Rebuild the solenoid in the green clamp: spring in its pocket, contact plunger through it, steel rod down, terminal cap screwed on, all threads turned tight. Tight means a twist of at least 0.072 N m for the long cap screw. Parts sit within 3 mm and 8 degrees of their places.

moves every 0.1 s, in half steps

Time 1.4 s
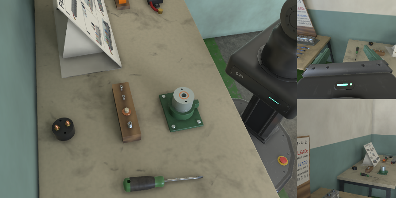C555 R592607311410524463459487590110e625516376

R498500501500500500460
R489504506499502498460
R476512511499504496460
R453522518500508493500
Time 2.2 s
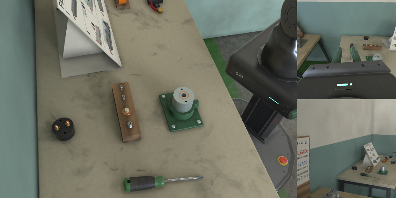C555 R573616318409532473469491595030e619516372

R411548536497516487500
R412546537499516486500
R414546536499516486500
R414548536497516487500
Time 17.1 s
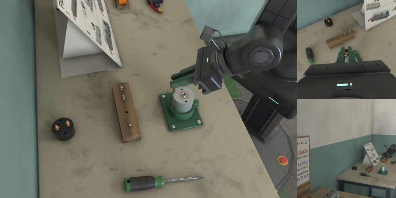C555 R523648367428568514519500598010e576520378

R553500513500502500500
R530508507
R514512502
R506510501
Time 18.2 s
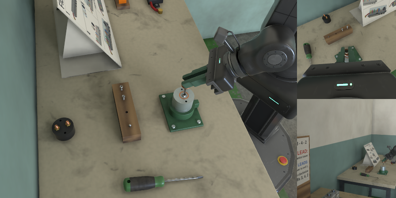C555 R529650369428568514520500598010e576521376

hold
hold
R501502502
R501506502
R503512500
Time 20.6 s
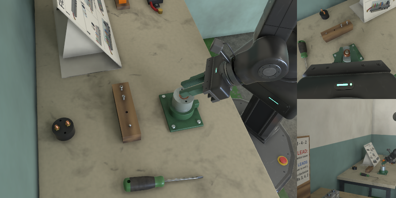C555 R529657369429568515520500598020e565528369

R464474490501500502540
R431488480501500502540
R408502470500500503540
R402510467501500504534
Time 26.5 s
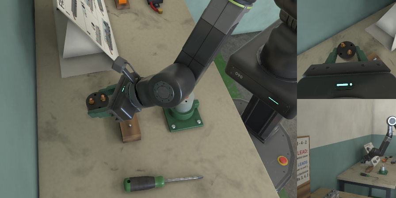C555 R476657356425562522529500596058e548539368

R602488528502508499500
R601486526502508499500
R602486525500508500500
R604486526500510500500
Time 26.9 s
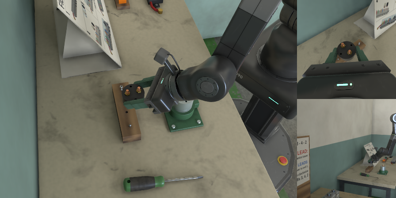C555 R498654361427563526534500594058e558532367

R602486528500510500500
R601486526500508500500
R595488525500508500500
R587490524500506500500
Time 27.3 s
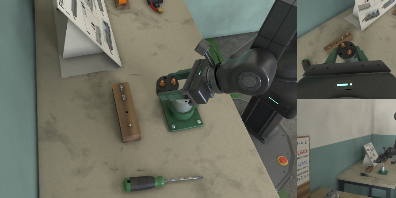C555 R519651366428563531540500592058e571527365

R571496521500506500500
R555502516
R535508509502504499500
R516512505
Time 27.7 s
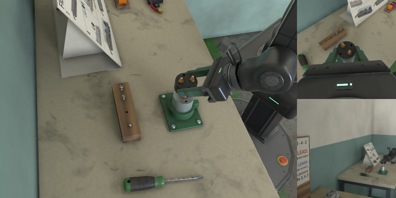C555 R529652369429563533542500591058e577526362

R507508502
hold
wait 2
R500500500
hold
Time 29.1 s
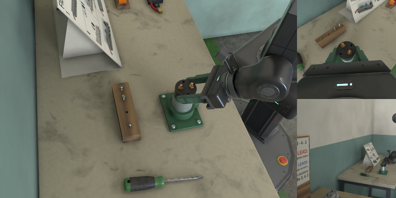C555 R530659369429563533542500591058e570532354

hold
R501502502
hold
hold
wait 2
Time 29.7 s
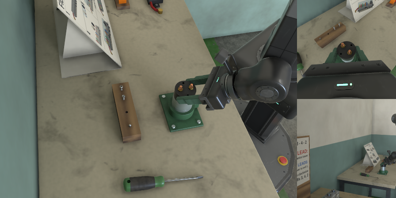C555 R530660369429563533542500591058e569533353

R500500500500498500500
hold
hold
R500500500500500500516
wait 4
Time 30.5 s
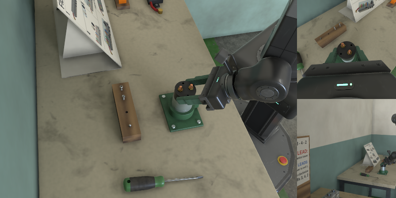C555 R530660369429563532542500591058e569533354

hold
hold
hold
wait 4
R500500503
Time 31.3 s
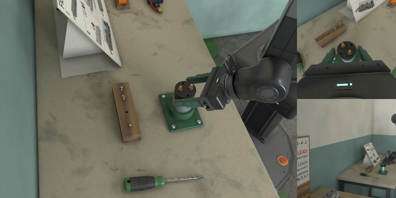C555 R530660369429563533542500591074e569533354

hold
hold
hold
R501484502
R501468502499500498500
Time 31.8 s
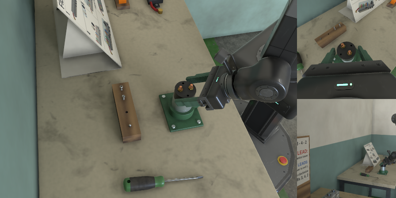C555 R529659369429563533542500591074e569532355

R496456501495500494500
R484454502495498486460
R461472505490498475460
R439494506488498464460
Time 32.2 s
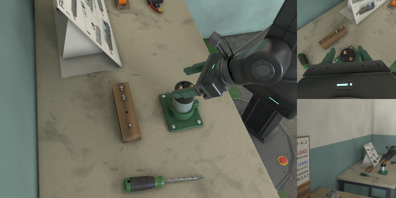C555 R525651369436572529541500591074e577522371

R431508505486498463500
R436512502487496467468
R449512499489496473500
R460510500490498477500
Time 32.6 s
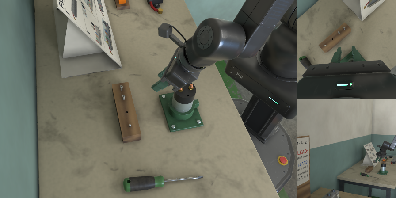C555 R512653370455587520539499592034e573521378

R467508503493498480500
R467508503494498482500
R467510503493498480500
R464512502493498478500
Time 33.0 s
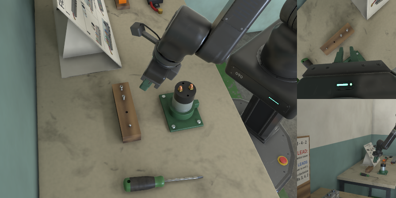C555 R503656371470595513537499593020e568523377

R455514504491498472500
R451518502488496469500
R454524500487496470500
R463526501489496473500
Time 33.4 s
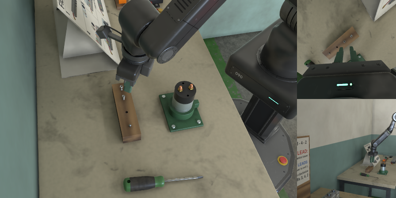C555 R493660371491600504535500594020e555530378

R478522501494498482500
R493518500497500492500
R500508500498500497500
hold
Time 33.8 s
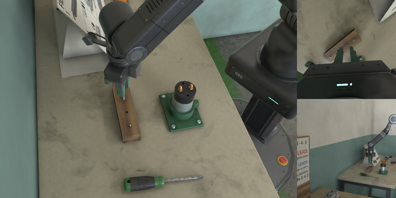C555 R489664371500600500534500594020e548535378

hold
hold
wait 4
R502508499
R502516499
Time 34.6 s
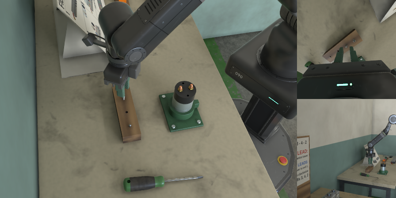C555 R489666371500600500534500594020e548535378

R503524500
R503526500
R503520500
R503512500
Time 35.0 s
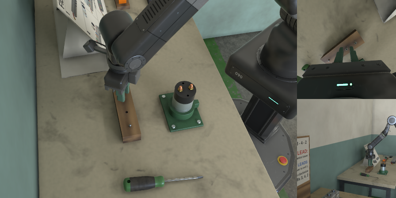C555 R489671371501600500534500594020e545538377

R503506500
hold
hold
R503498500500500500480
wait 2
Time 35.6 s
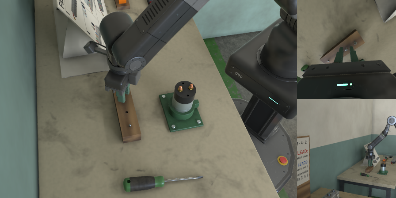C555 R489671371501600500534500594020e544538377

hold
hold
hold
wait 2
R502486499
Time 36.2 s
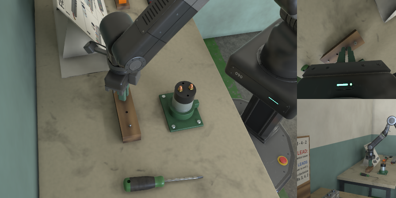C555 R489671371501600500534500594008e544538377

R502474499
R503466500
R503462500
R503460500500494500500
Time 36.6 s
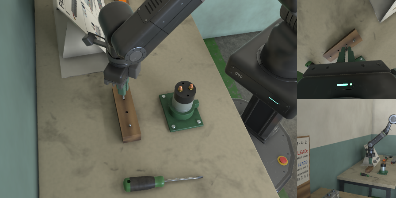C555 R489663371501600500534500594008e548535378

R506458501500488500500
R512452499500482500500
R520448497500478500500
R539450495500474500500
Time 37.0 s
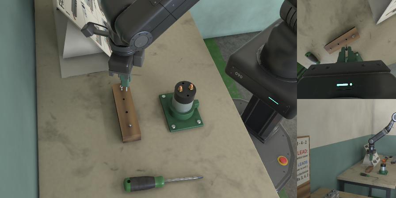C555 R492653370500600500519500598008e555529380

R557454492500470500500
R576464487502466499500
R589474484502462499500
R596478484500462500500
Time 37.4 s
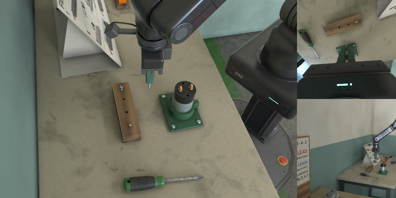C555 R507647368500600501496499600008e570522382

R597480486499462498500
R589484487499464498500
R579488487499468498500
R564498488499474498500
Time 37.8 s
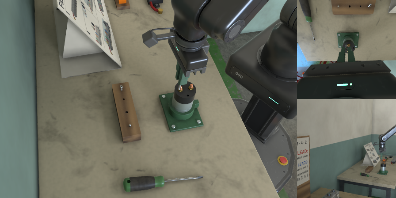C555 R528643364500600500467500594008e585516386

R548510493500480500500
R526516498502486499500
R509516498
R502510499499498498500
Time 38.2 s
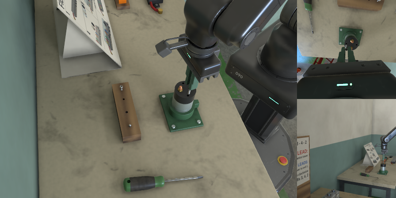C555 R533646363501600501459499591008e586516385

hold
hold
hold
R500500500
R500504500501500502500
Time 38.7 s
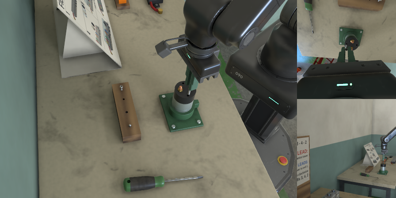C555 R533647363501600501459500591008e586516385

R500506500
R500508500
R500508500498500501500
R501510502
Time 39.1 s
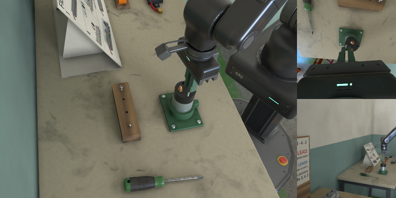C555 R532648363500600501459500591008e585516384

R501510502
R501510502
R501508502
R501508502
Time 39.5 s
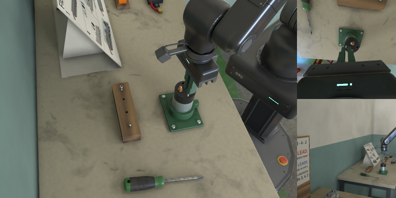C555 R532651363500600500459500591008e583517382

R501510502
R502510499
R502508499
R501508502
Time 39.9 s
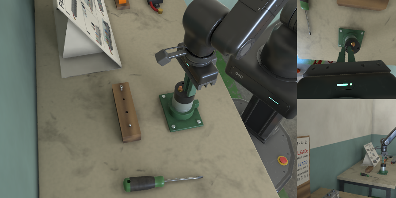C555 R532653363500600500459500591008e582518381

R501510502
R501510502
R500508500
R500508500
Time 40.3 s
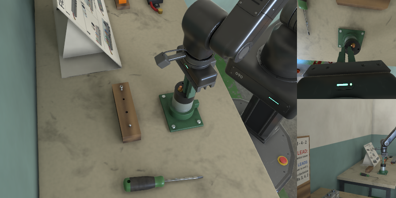C555 R532655363500600500459500591008e580518380

R500506500
hold
hold
R502500499500550500500
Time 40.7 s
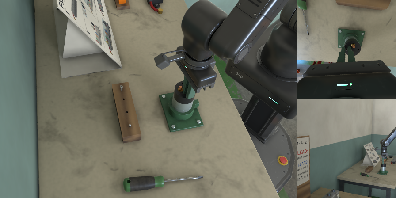C555 R532656363500600501459500591008e579519379

R500498500500600500500
R500498500500616500500
R500498500500616500500
R500498500501616502500
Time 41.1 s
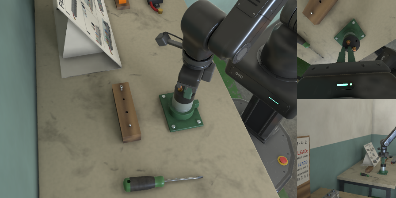C555 R532656363501600500538500592008e579519379

R500498500501616502500
R500498500498616501500
R500498500498618501500
R500498500500618500500
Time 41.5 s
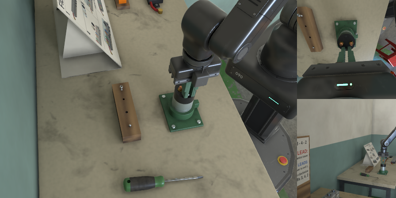C555 R532656363500600500598500517008e579519379

R500498500500616500500
R501498502500616500500
R501500502500616500500
R503500500500618500500
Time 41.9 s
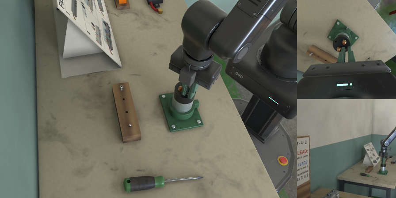C555 R532656363500600500576500435008e579519379

R503500500500618500500
R503500500500616500500
R503500500500616500500
R503500500500616500500
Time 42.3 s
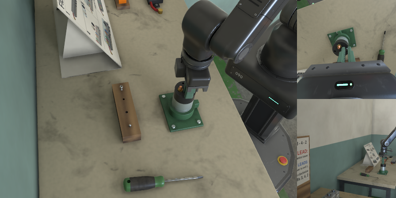C555 R532656363500600500496500400008e579519379

R502500499500618500500
R502500499498618501500
R502500499498616501500
R502500499498616501500
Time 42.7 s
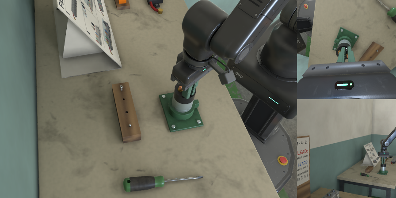C555 R532656363499600500427500432008e579519379

R502500499500616500500
R502500499499616498500
R502500499498618501500
R502500499498618501500
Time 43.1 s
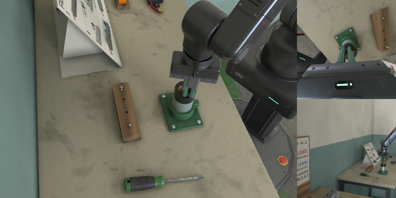C555 R532656363500600501403500525008e579519379

R502500499500608500510
R502500499500566500504
R502500499500524500500
hold
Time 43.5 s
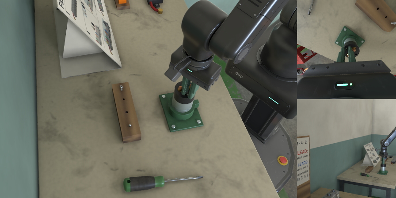C555 R532656363500600501422500562012e579519379

hold
hold
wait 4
R500500503
hold
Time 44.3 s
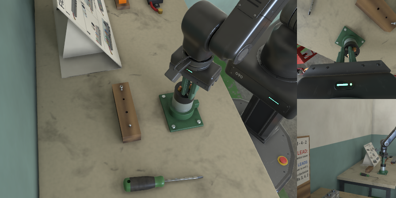C555 R532656363500600501421500562012e579519379

hold
hold
R501482502
R498468501500494500509
R482466506498466501500
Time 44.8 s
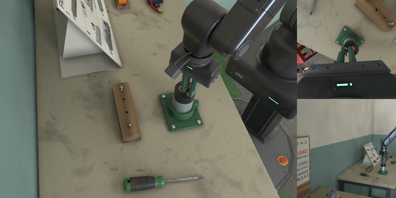C555 R532653363500600501421500561012e581518381

R463474514500436500500
R449490519500418500500
R443506521500408500500
R441514522500406500500
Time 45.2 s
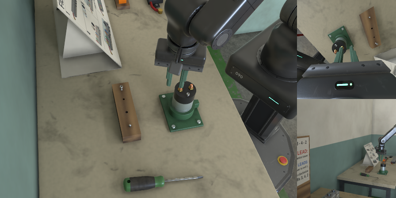C555 R522650367500600500400500506021e577519383

R439516522500406500500
R439516522501404502500
R440516521501402502500
R440514521500402500500
